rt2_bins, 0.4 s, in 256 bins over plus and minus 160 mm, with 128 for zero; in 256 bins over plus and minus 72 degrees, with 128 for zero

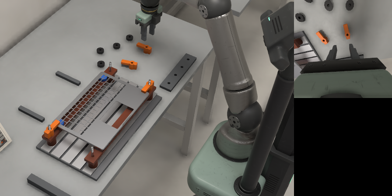R 541 -204 104, -1 0 -100, -13 -99 0, 40. Base. Camera -190 1128 1349, 32 -60 -73, -85 -52 5

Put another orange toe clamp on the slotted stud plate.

0 139 111 85 129 129 142 162 128 128 128
